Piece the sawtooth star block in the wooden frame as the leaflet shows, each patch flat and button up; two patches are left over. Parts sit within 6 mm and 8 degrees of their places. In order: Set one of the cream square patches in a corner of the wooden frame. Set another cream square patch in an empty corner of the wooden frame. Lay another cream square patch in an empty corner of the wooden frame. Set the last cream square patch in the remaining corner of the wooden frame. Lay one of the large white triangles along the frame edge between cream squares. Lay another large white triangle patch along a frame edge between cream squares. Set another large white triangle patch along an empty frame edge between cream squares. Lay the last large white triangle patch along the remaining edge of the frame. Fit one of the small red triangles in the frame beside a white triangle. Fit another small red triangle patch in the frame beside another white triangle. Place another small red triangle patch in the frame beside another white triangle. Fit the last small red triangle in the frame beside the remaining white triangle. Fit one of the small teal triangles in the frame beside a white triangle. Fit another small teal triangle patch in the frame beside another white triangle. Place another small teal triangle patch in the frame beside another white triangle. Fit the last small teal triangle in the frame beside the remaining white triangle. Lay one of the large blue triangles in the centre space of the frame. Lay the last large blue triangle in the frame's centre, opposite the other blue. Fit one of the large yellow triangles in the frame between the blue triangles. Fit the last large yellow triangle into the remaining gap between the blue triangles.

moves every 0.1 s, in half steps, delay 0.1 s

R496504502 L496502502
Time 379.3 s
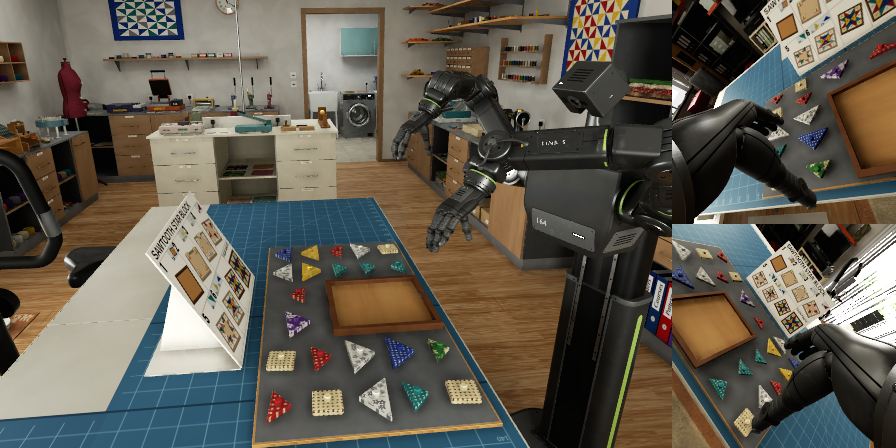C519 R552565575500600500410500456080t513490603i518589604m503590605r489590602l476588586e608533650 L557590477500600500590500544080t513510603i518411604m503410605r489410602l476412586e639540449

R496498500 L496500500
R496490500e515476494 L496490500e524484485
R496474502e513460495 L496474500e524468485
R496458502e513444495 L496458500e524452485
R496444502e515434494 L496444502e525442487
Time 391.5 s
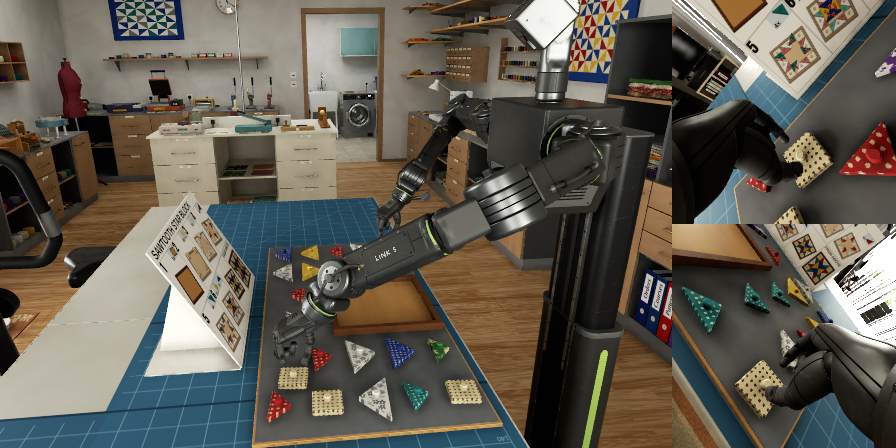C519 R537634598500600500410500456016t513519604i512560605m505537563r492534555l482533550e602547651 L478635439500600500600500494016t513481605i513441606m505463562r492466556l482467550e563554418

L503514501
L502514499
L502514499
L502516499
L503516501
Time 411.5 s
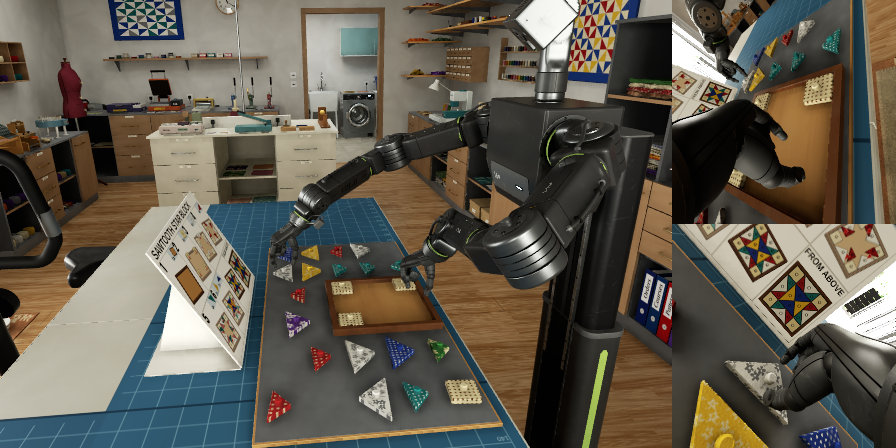C519 R460638557499600500404499472024t513514605i513565606m506537562r492534556l482533550e541571605 L546631501499600499572500430024t512487605i513435605m505463562r492467555l482467549e571570415

L522498360501528497500
L520500361502528499500
L521502363500528500500
L519502364500528500500
L519504364500526500500
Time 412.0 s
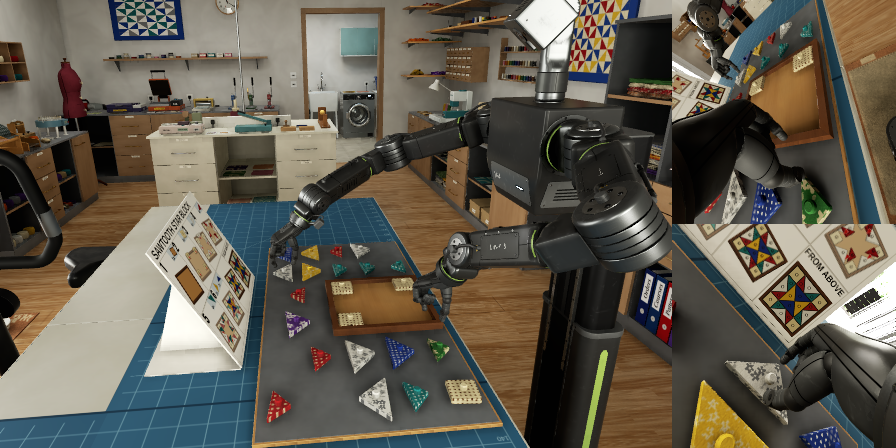C519 R460638557499600500404499472024t513514605i513565606m506537562r492534556l482533550e541571605 L551631473499600499556500417024t512487605i513435605m505463562r492466555l482467550e595555397

L517506363502526499500
L517514363502528499500
L519518364502528499500
L519522368502528499500
L518526378502526499500
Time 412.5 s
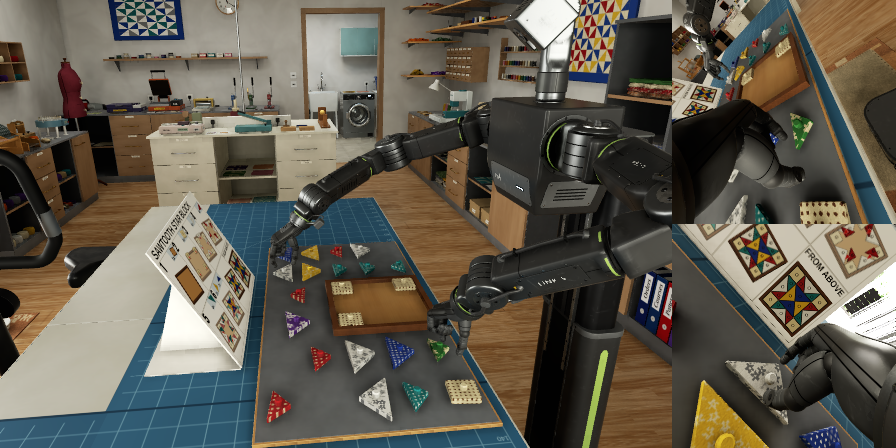C519 R460638557499600500404499472024t513514605i513565606m506537562r492534556l482533550e541571605 L555633443500600500538500408024t512487605i513435605m505463562r492466555l482467550e617550393

L515528402500522500500
L511528434500516500500
L507520462
hold
hold
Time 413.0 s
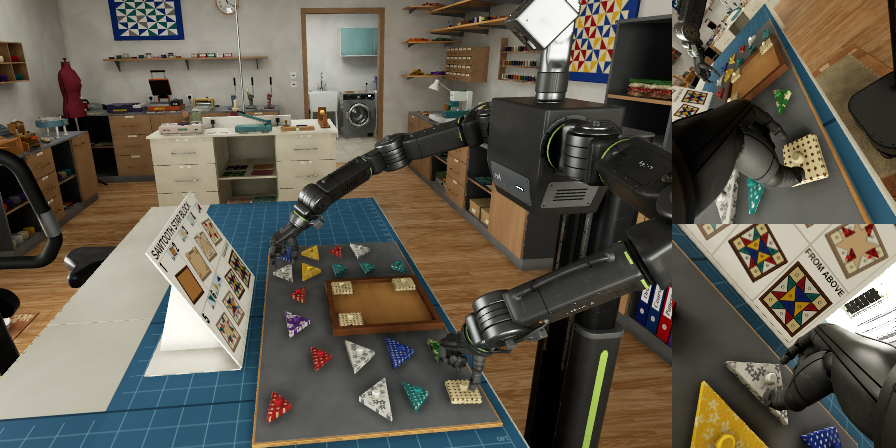C519 R460638557499600500404500472024t513514605i513565606m506537562r492534556l482533550e541571605 L557637429500600500529501404024t512487605i513435605m505463562r492466555l482467550e619550393

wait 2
Lt500499500
L499504503t500495500i500505500
L499510503
L499514503t500495500i500505500
L499516503t500495500i500505500
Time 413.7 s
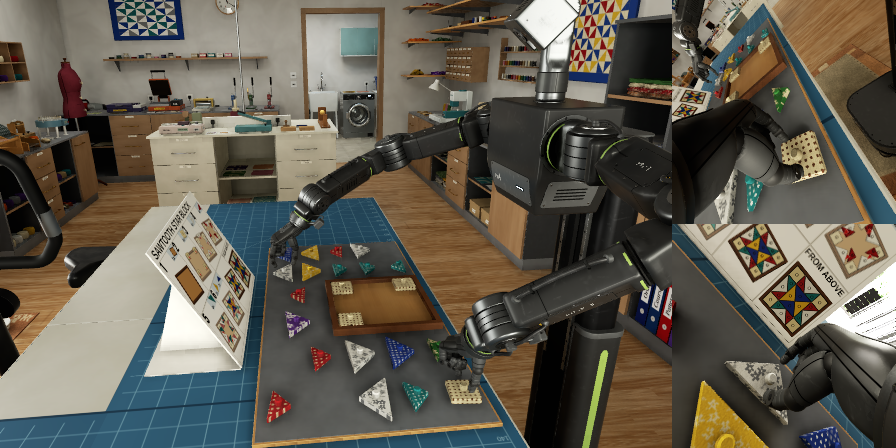C519 R460638557499600500404499472024t513514605i513565606m506537562r492534556l482533550e541571605 L557638429500600500529500404018t512482605i513440605m505463562r492466555l482467550e618551393

L501516502t500495500i500505500
L501516502t500495500i500505500
L501514502t500495500i500505500
Lt500495500i500505500
Lt500495500i500505500
